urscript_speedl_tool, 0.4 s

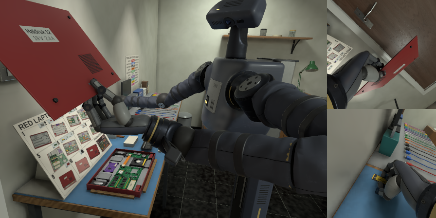R -316 526 1420, -34 94 7, 18 -1 98, 8, tips 18 30 107, 18 62 108, 7 43 71, -10 41 63, -21 40 57. L -136 79 391, -50 -86 9, 86 -50 6, 0, tips 15 -41 124, 22 -53 125, 3 -51 125, -12 -48 117, -28 -53 108. Base. Camera 522, 1 29 96, 100 -4 0

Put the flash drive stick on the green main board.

speedl(in_tool([0.003, 0.002, -0.008, 0.00, 0.00, 0.00]), a=5) # right
rq_move(255) # right
set_thumb([0.000, 0.000, 0.000]) # right
set_index([0.000, 0.000, 0.000]) # right
set_middle([0.000, 0.000, -0.007]) # right
set_ring([0.000, 0.000, -0.006]) # right
set_little([-0.001, 0.000, -0.005]) # right
speedl(in_tool([0.000, 0.000, 0.000, 0.00, 0.00, 0.00]), a=5) # left
rq_move(255) # left
set_thumb([-0.001, -0.002, -0.002]) # left
set_index([0.000, 0.000, 0.000]) # left
set_middle([0.000, 0.003, -0.002]) # left
set_ring([0.000, 0.000, 0.000]) # left
set_little([0.000, 0.000, 0.000]) # left
set_base([0.000, 0.000, 0.000])
